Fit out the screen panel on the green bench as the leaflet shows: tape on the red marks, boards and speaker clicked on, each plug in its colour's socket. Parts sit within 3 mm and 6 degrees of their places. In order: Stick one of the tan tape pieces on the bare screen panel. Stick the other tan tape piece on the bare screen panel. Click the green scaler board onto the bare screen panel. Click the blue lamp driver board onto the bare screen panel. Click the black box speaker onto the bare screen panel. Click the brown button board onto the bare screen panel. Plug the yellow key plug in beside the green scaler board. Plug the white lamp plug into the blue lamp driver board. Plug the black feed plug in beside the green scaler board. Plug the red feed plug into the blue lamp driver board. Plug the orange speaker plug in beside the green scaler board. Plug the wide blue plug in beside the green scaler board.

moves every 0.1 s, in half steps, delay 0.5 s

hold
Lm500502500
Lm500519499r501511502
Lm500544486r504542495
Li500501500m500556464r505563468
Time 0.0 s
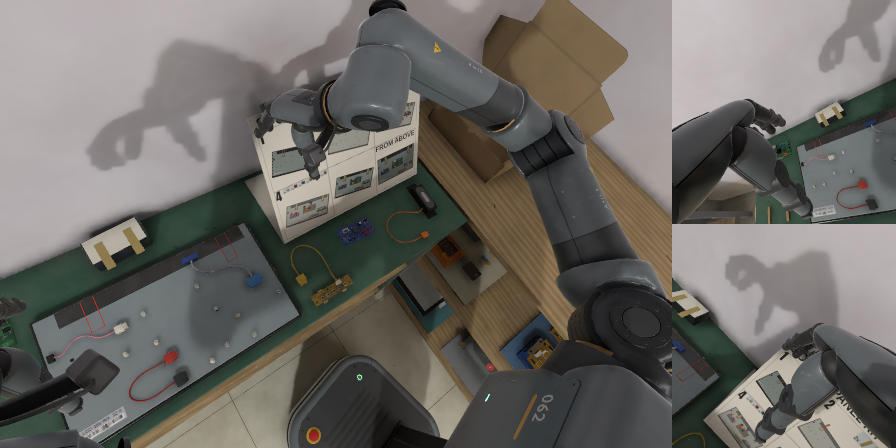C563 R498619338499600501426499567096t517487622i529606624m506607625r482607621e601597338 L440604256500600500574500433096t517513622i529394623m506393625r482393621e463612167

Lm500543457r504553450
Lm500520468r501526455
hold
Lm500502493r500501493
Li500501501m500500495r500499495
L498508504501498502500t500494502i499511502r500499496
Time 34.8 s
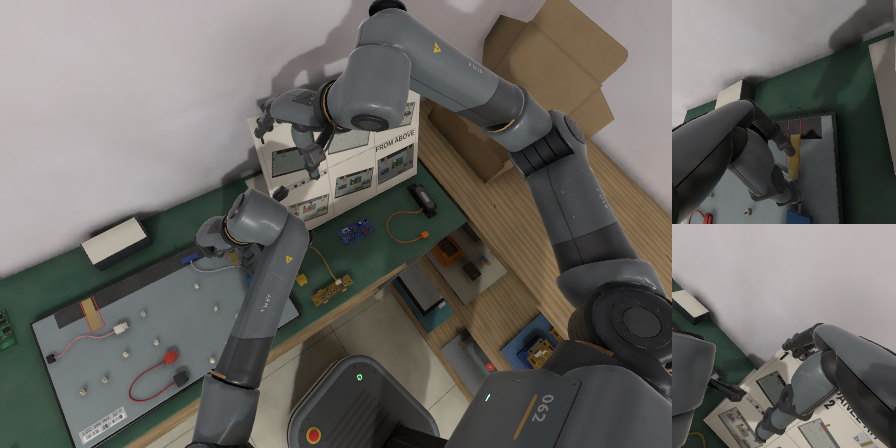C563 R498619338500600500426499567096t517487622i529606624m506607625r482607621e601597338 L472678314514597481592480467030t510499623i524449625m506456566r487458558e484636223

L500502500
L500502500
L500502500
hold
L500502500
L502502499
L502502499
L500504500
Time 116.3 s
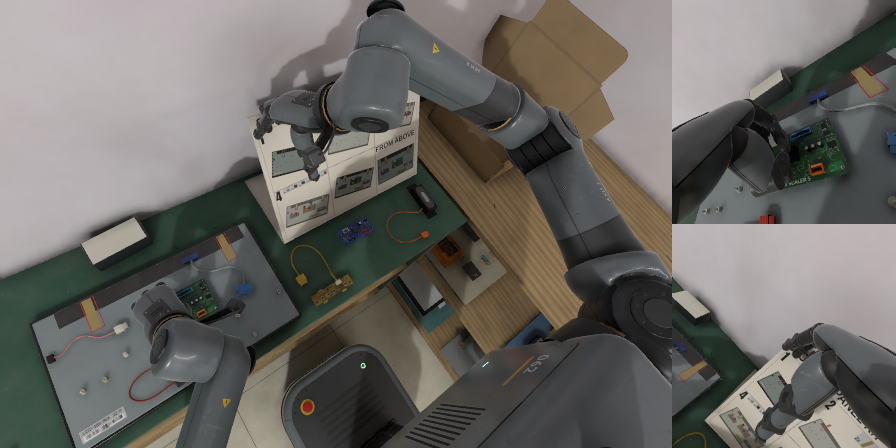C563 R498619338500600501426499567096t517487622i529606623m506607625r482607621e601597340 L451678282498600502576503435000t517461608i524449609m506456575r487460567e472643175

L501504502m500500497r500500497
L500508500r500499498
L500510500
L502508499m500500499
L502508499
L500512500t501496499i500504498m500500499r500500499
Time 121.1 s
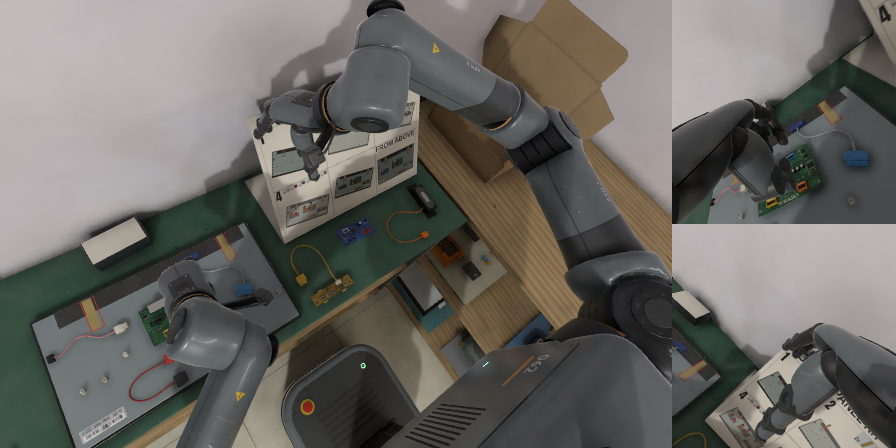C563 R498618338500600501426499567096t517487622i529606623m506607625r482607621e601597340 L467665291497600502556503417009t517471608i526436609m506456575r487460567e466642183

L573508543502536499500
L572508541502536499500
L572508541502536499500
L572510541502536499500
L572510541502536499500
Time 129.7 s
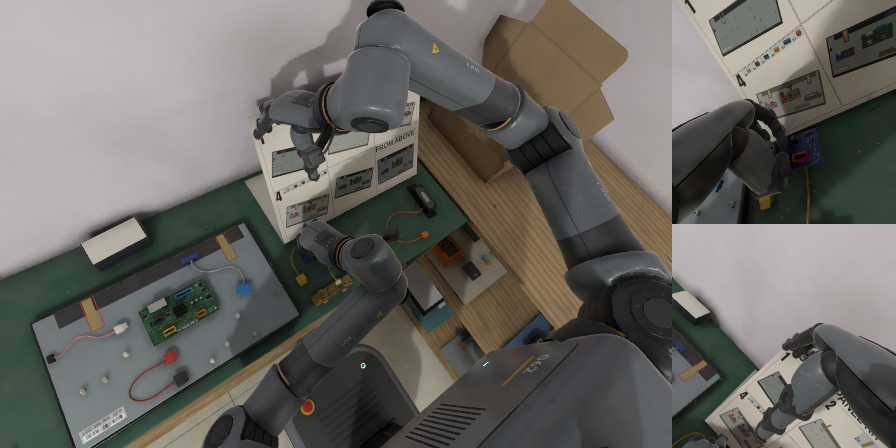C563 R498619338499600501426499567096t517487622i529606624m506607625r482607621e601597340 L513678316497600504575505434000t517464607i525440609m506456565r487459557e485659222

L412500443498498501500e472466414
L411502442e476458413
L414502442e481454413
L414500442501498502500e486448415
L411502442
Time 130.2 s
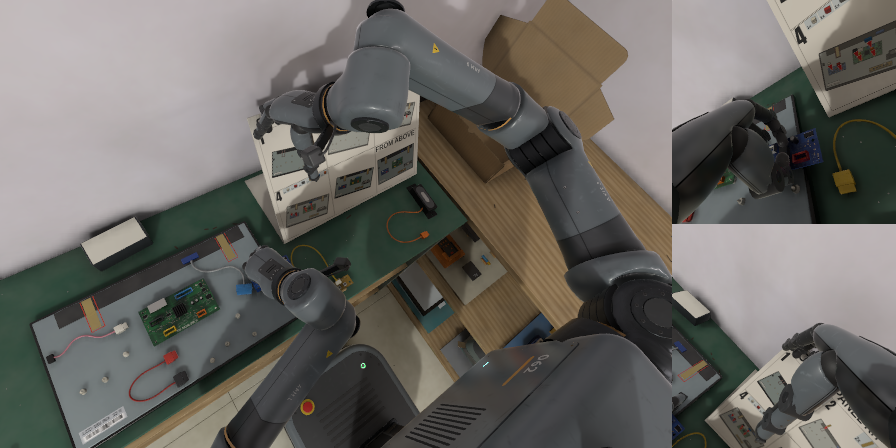C563 R498619338500600501426499567096t517487622i529606624m506607625r482607621e601597340 L489679300497600504576504435000t517464607i525440609m506455564r487458557e474654198

L411502442498498501500
L412502443498498501500
L412502443
L414500442500496500500
L413500440e510450453
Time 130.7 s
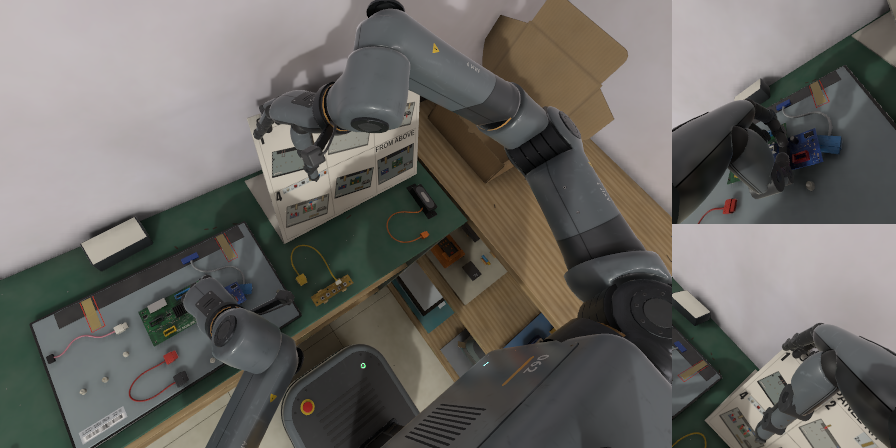C563 R498619338500600501426499567096t517487622i529606624m506607625r482607621e601597340 L465679283497600504576505436000t517464607i525440609m506455564r487458557e470641174

L416502445500498503500e509456461
L427502452
L439502460
L458500472
L474498482
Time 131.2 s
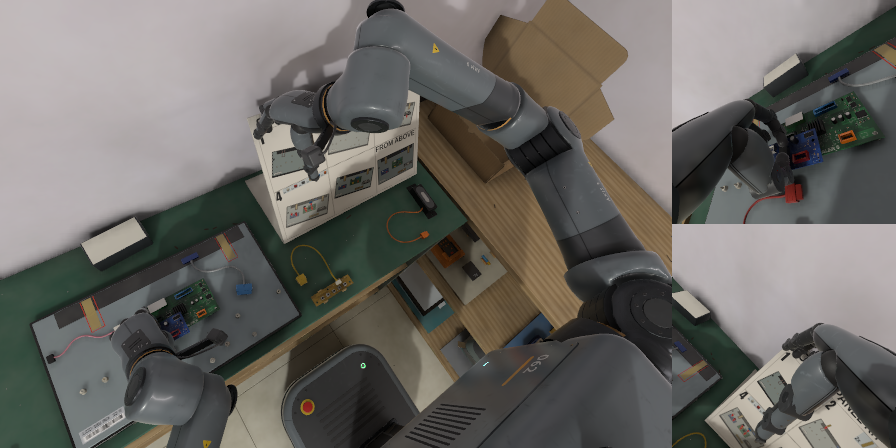C563 R498619338500600501426499567096t517487622i529606623m506607625r482607621e601597340 L441679267497600503578504437000t517464607i525440609m506455564r487458557e472627158

L487500490
hold
L500500500
hold
hold
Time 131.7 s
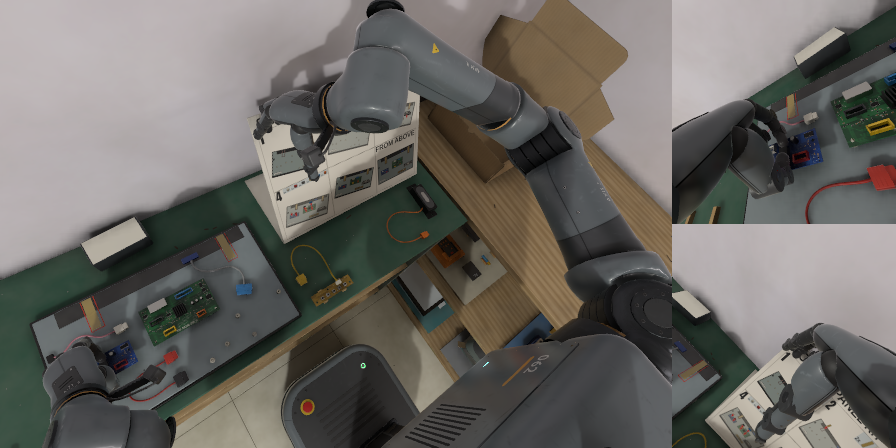C563 R498619338500600501426499567096t517487622i529606623m506607625r482607621e601597340 L425679256496600503578505437000t517464607i525440609m506455564r487458557e474621153

L501504502500500497500
L504510502500502497500
L503512500499502498500
L500512500
L500508500
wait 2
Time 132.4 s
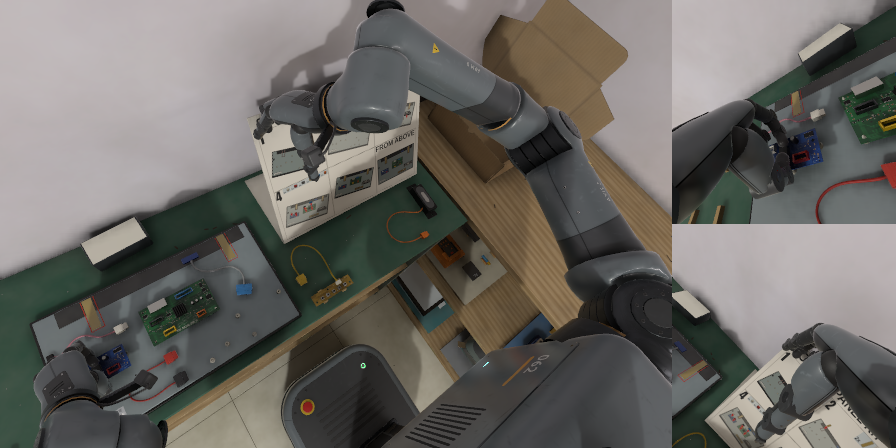C563 R498619338500600501426499567096t517487622i529606624m506607625r482607621e601597340 L424680256497600503578504437000t517464607i525440609m506455564r487458557e473621153

Lt501496499i500505498r500499500
Lt500499499i500502499
Lt500501500i500499500r500501500
Lt500502500r500501500
Lt500503500i500498500
Lt500503501i500497500
Lt500504501
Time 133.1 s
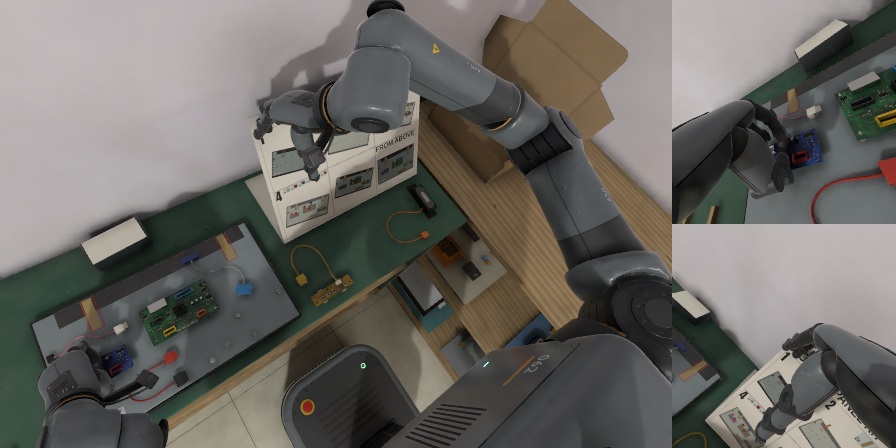C563 R498619338500600501426499567096t517487622i529606623m506607625r482607621e601597340 L424681256498600503577504437000t517464607i525440609m506455564r486458557e473622153

Lt500504501
hold
Lt499504501
Lt499504502i500501500
Lt499505502
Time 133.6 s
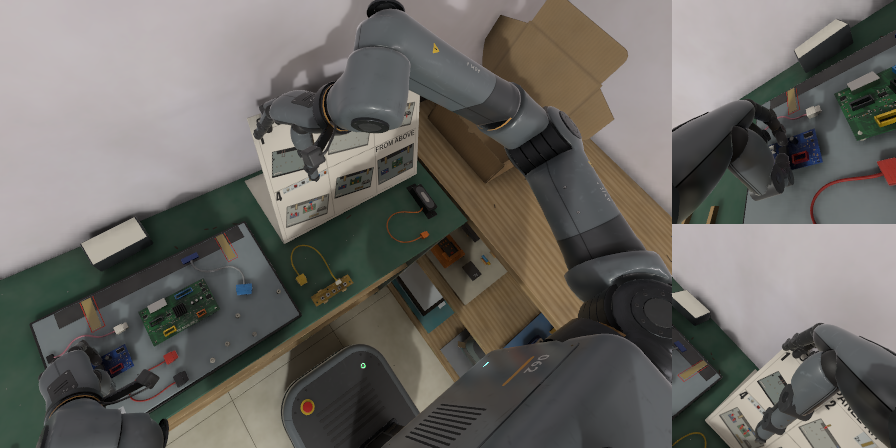C563 R498619338500600501426499567096t517487622i529606624m506607625r482607621e601597340 L424682256498600503577504437003t517465606i525437609m506455564r487458557e473622153

L502500499
L502494499t499505502
L502488499
L499486498t499504502
L497486500t500501500m500501504r500501504
Lt501499500m500502507r500501505
Lt501499500m500502508r500502506
Lm500500506r500500506
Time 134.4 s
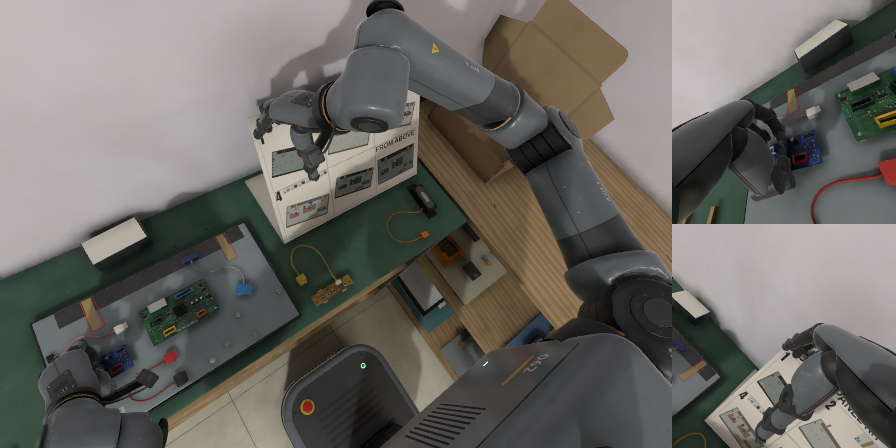C563 R498619338500600501426499567096t517487622i529606623m506607625r482607621e601597340 L424681256498600503577503437008t516471607i525437609m506455564r487458557e473621153

Lm500499504r500500505
Lt500498500i500503500m500499503
Lt500496500i499505500
Lt500496500
Lt500497500i499505500
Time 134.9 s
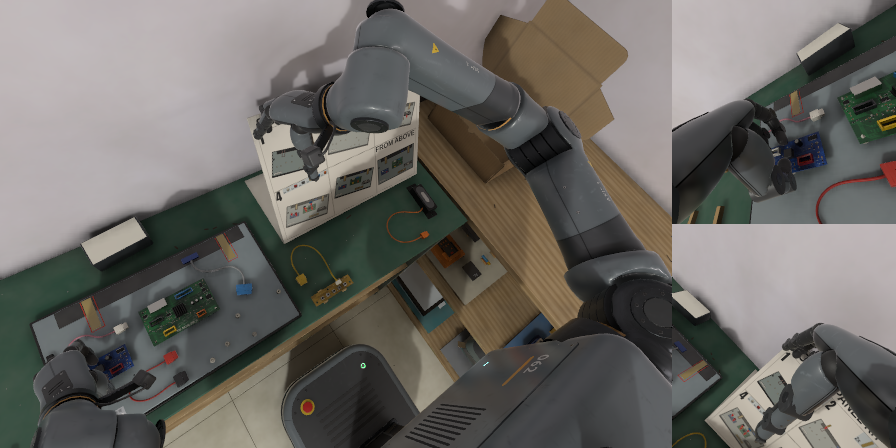C563 R498619338500600501426499567096t517487622i529606623m506607625r482607621e601597340 L424679256498600503577503437008t517471608i525437609m506457572r487460563e473620153

Lt500497500i499505500
Li499505500
Lt500497500i499505500
Lt500496500i499504500
Lt500496500
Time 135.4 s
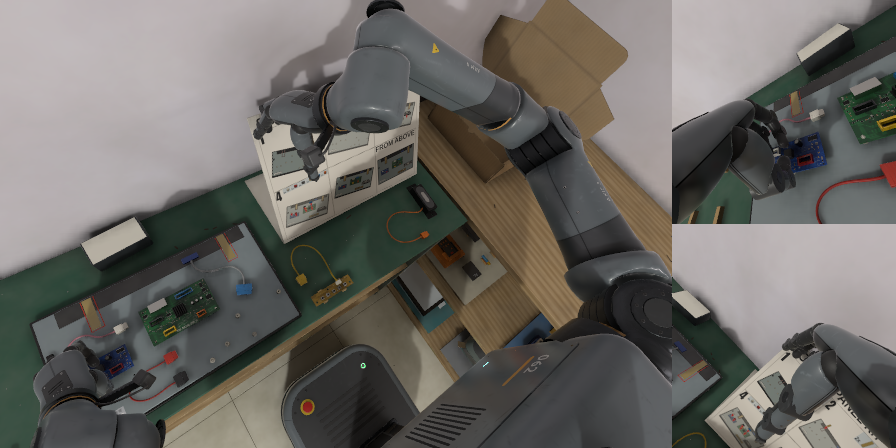C563 R498619338500600501426499567096t517487622i529606623m506607625r482607621e601597340 L424679256498600503577503437002t517467608i525442609m506456575r487460566e473620153

Lt500495500
Lt500495500
Lt501499499i500502499
Lt501498498i500503498m500500498r500500498
Lm500500497r500500497
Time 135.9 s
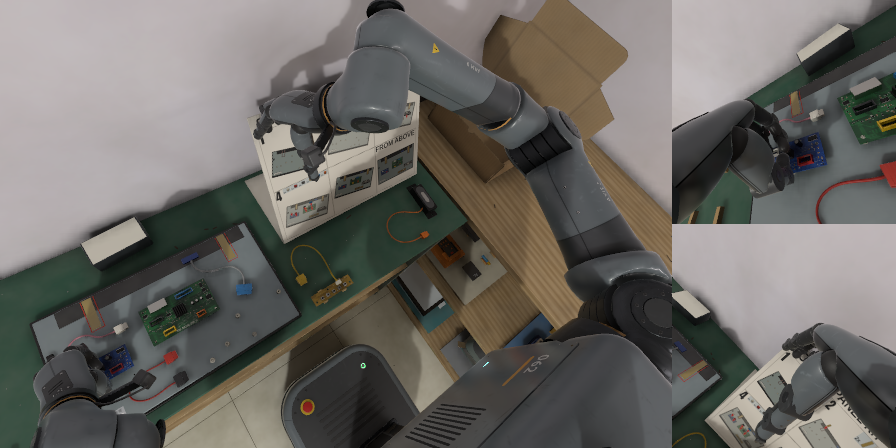C563 R498619338500600501426499567096t517487622i529606623m506607625r482607621e601597340 L424679256498600503577504437000t517463608i524449609m506456575r487460566e473620153

hold
L500502500m500500497r500500497
L500506500m500500497r500499498
L500510500r500499498
L500510500
L502510499t501497499i500503498
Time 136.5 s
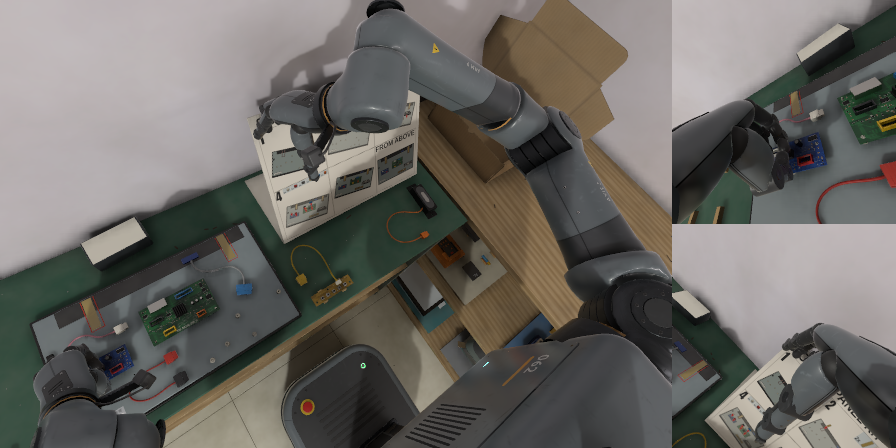C563 R498619338500600501426499567096t517487622i529606623m506607625r482607621e601597340 L424679256498600503577504437000t517461607i524450609m506456572r487460564e473620153

L502514499t501495499i500505498m500500498r500500498
L502518499m500500497r500500497
L500522497
L500526497m500500497r500499498
L500528497m500500497r500499498
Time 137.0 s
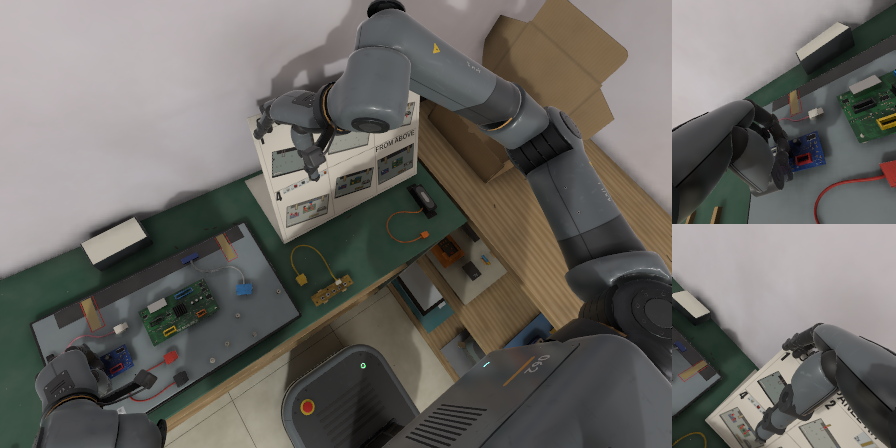C563 R498618337499600501426499567096t517487622i529606624m506607625r482607621e601597340 L424680256497600503577504437000t517460607i524450608m506456569r487459561e473621153

L497502500499500498500
hold
L498504501m500499499r500499499
hold
Lt501496498
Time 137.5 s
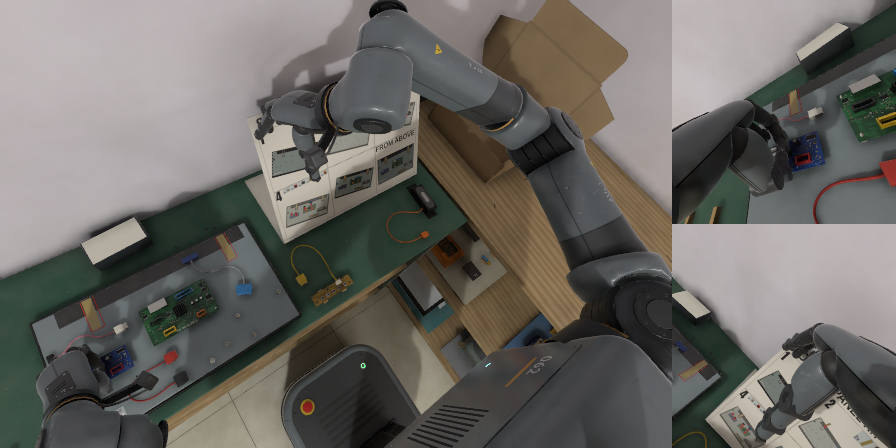C563 R498618337499600501426499567096t517487622i529606624m506607625r482607621e601597340 L424681256497600504577505437000t517461606i524450608m506456565r487458558e474622153

hold
L502500499
L503486497
L500468497
L499452498
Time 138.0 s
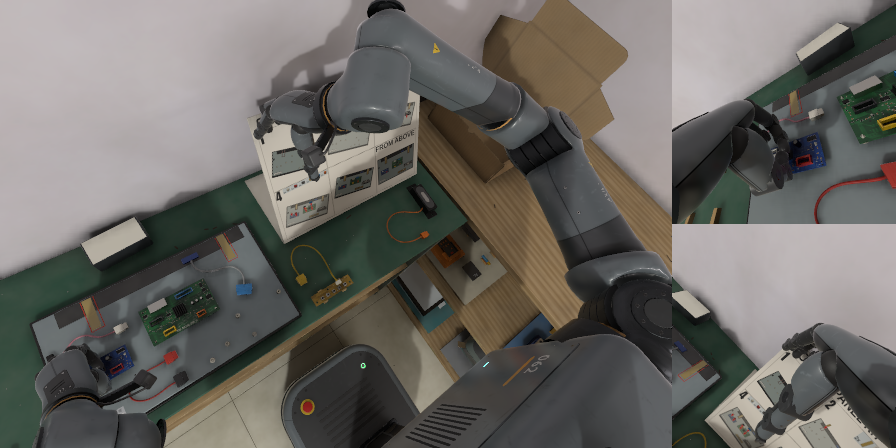C563 R498618338500600501426499567096t517487622i529606624m506607625r482607621e601597340 L423680256497600504577504437000t517460607i524450609m506455563r486457556e473622153

L502444499
L500436500
L500444500
L501470502
Lt501497499i500503498
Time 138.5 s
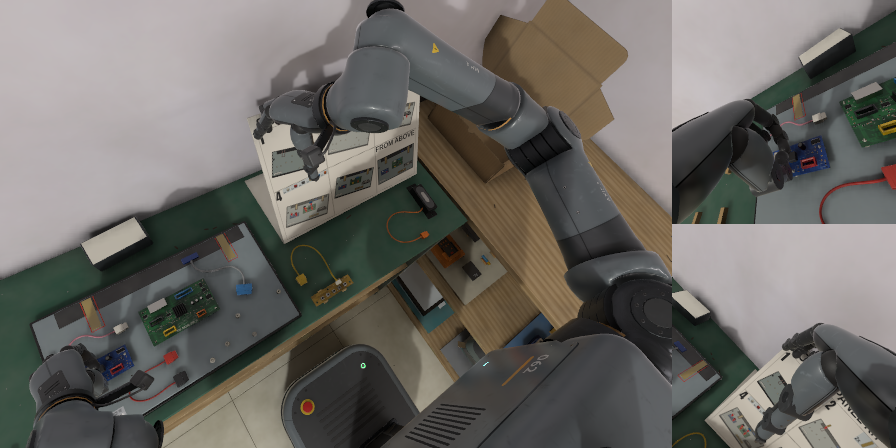C563 R498619338500600501426499567096t517487622i529606624m506607625r482607621e601597340 L424674256497600503577504437000t517460607i524450609m506455563r486457556e473619152

Lt501498499i500502498m500500502r500501501
Lm500501503r500501503
Lm500501504r500501503
R499502496498500501500 Li500501499r500501503
R497504490493498504500 Lt500499499m500500502r500501502
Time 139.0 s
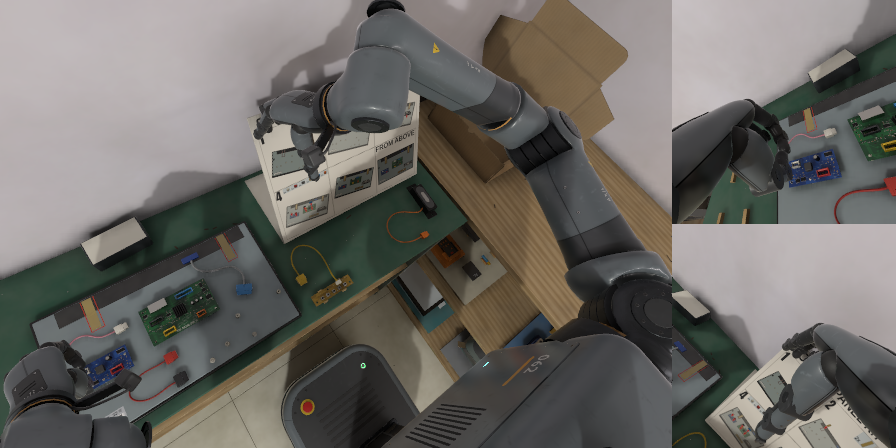C563 R498619338500600501426499567096t517487622i529606623m506607625r482607621e601597340 L424663256498600503577504437000t517460607i524450609m506455563r486457556e473615151

R494504481487498509500e508508501
R492504472481498511500e511508501 Lm500500501
R490506464475496514500e514512501
R488504455467496517500e513518500
R487498445460498521500e521524500
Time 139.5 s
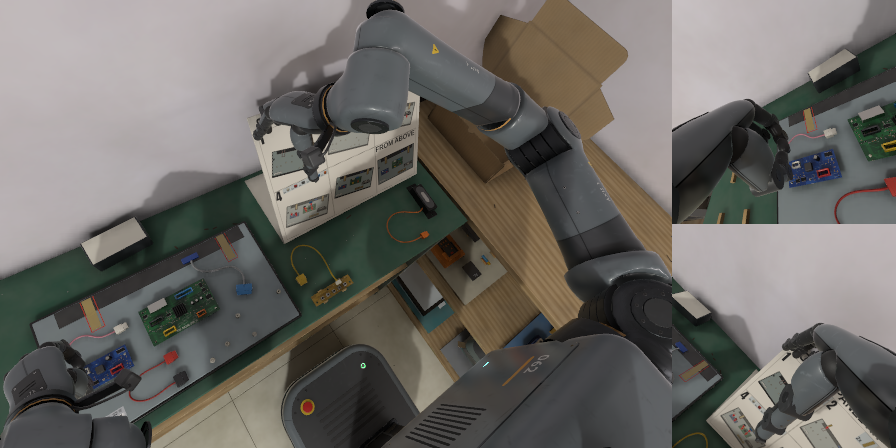C563 R497619336498600498425500566096t517487622i529606624m506607625r482607621e601598340 L424663256498600503577504437000t517460607i524449609m506456567r487459560e473615151

R489490441455500525500e523524499
R489480438447502527500e524528498
R489468438438504529500e526530496 L500498500i500502499
R492456441431506530500e530532495
R495442451422510529500e532532494
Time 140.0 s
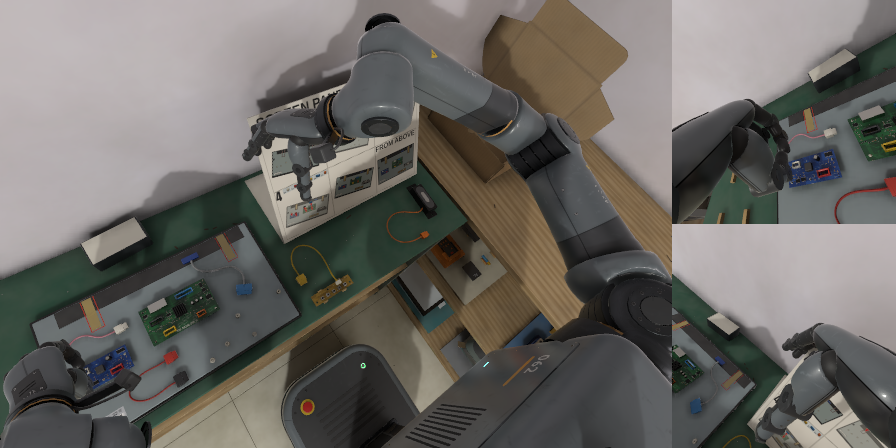C563 R494620324485595472423507563096t517487622i529606623m506607625r482607621e604602340 L424663256498600503577504437000t517461607i524450608m506456568r487459561e472615151

R500428466414514528500e535536491
R504416486408518528500e538540489
R509410511403522528500e541538486
R514410541394526524500e542536485
R518418574389530521500e543538482
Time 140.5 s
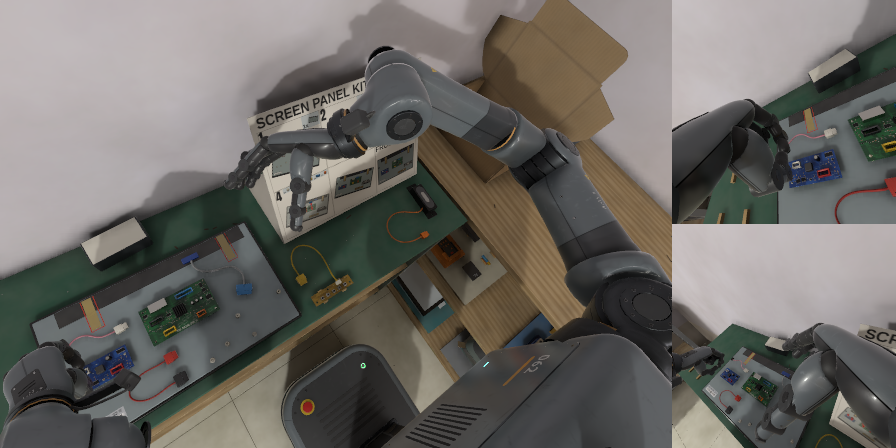C563 R491608307462556426422524558096t517487622i529606623m506607625r482607621e612609339 L424663256498600503577504437000t517461607i524450608m506456568r487459561e472615151

R524434606385534519500e544540478
R532460633381536514500e547538475 Lt501498499i500502499
R541494657377538513500e546534474
R549532669374542510500
R558572674375544504500
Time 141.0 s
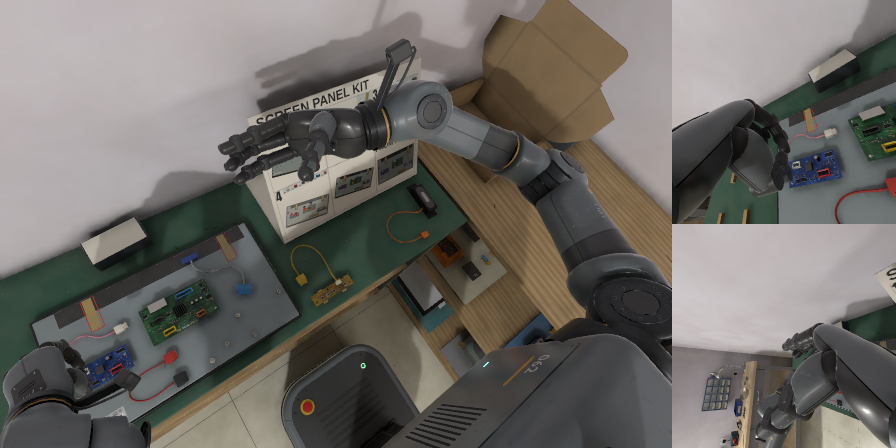C563 R493581313440468426425554538096t517487622i529606623m506607625r482607621e623619336 L424663256498600503577504437000t517461607i524450608m506456568r487459561e472615151

R570606669378548504500e545526470
R582636656378552501500e541526468
R593666628381552496500e539520469
R602688589386552492500e539516469
R611702553387552488500e539512469
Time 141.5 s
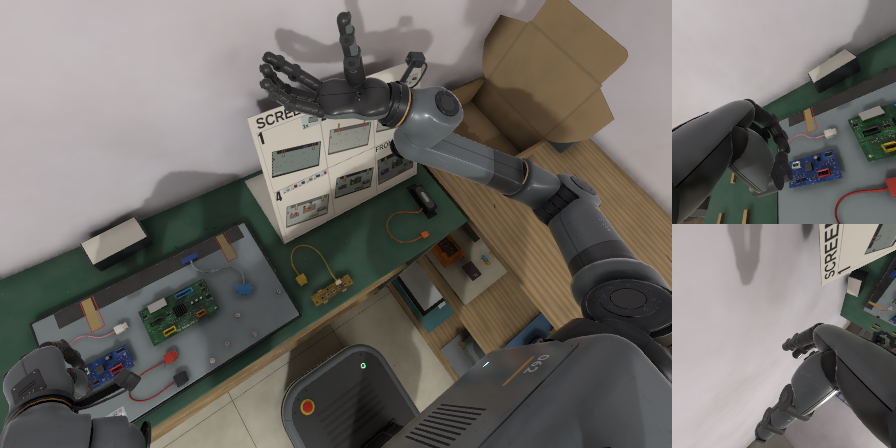C563 R504582359434428521425566492096t517487622i529606623m506607625r482607621e636626329 L424663256498600503577504437000t517461607i524450608m506456568r487459561e472615151

R626750543387552472500i501512496e542514467 Li500501499
R494510518503498500500t500501500i502520494m500499500r500499500 L500504521 B500500500
R496510517i502524493
Ri502521493
Ri502519493
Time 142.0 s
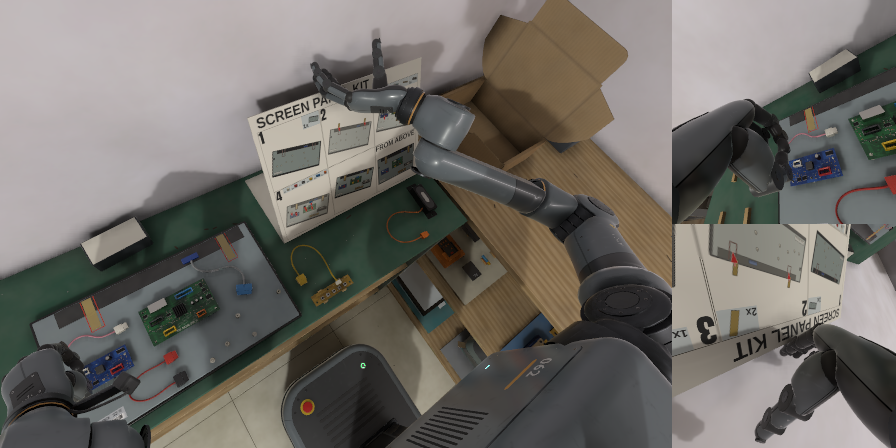C563 R525612387458486590415542467094t517487622i527589628m506607625r482607621e644629323 L424663253497600505577505437000t517461607i524450608m506456568r487459561e473614151

R494518500502500493500i502518492
R492520506i500502499 L497502503
R492522506502500496500
Rr501487501
R501518507t500499500i501506498r503461494 L498502504
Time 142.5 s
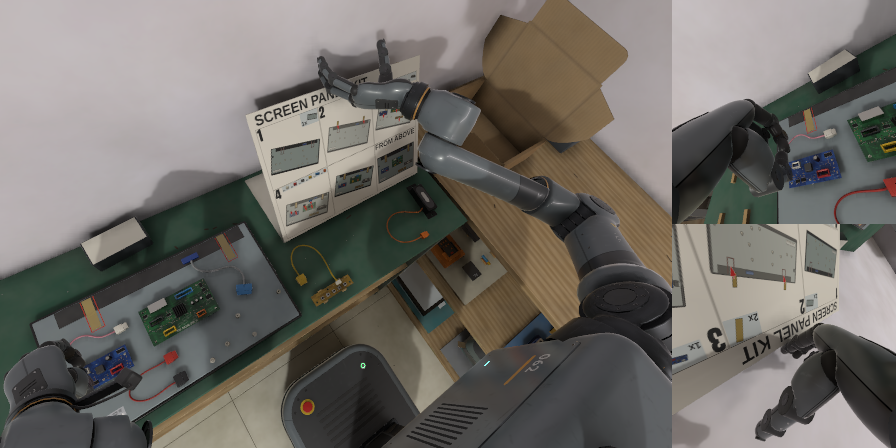C563 R525610389457485589415540466096t517488622i529603624m506606625r482606621e645629323 L424663255497600504577504437000t517461607i524450608m506456568r487459561e472615151

Rm500501500r505439469
Rr504449451
R502516509r501473456 L498502507
Ri501508497r500494476 L498502507
Ri501509497r500499492
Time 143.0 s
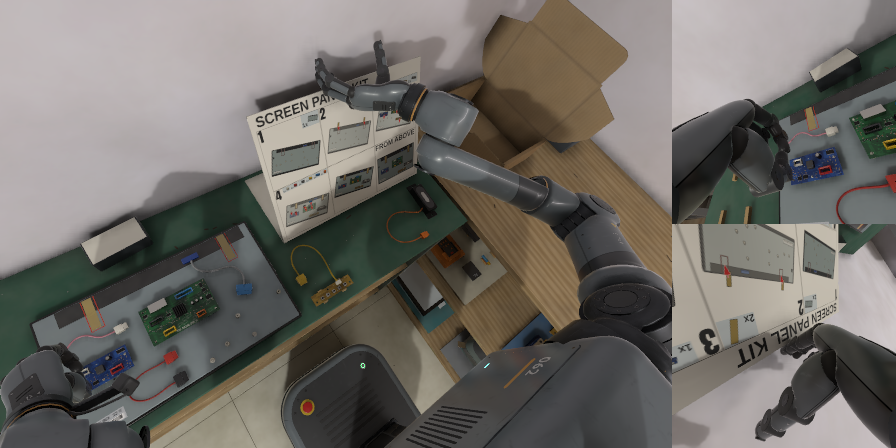C563 R524611388456485589415540465096t517488622i528597626m506606625r484590622e644629324 L424663254498600504578504437000t517461607i524450608m506456568r487459561e473615151

Rt500501500i500505498m500499500r500501495
R510516505495502494500t500506502i500497499m500493500
R520516499487504490500t500511502i499491499m500488500
R531514490478504490500t500515501i499492499m500488500r500500499
R544510484471504488500t500513500i499493499m500488500
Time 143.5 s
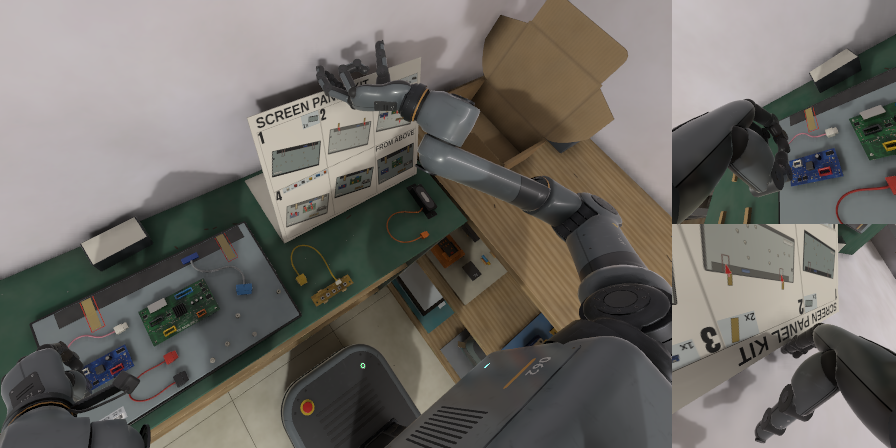C563 R524611388456485589415540465096t517487622i528600625m506607625r487540570e645629324 L424663255497600504578504437000t517461607i524450608m506456568r487459561e472615151

R550504481467504486500t500509499i499491499m500488500
R548498483467504486500t500510500i499490500m500488500
R544492481467506489500t500512500i500495500m500488500e536420487
R542492478467506489500t500505500i500497500m500495500e525426486 L497500497
R543492479467504489500t500503500m500495500e527426482
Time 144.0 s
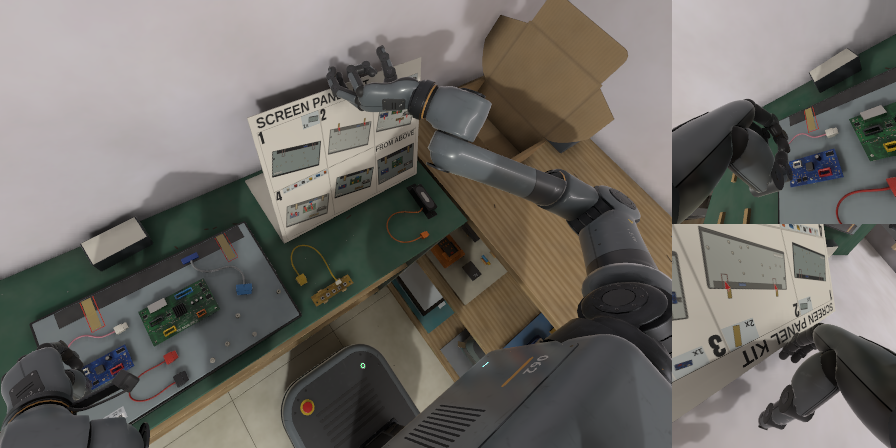C563 R531612386459502591416538461071t517502624i527587625m506593625r487540567e652619324 L424663256498600503578504437000t517461607i524450608m506456568r487459561e472615151

R545494482465504490500t500499500m500499500 L502502499
R545496482464504489500t500512499i500494500m500493499r500500499
R544494484464506489500t500502500i500499500m500499500r500499500
R544494484465506490500t500509499i500496500m500495499r500500499
R545496482465504490500t500497500i500503500m500502500r500500501
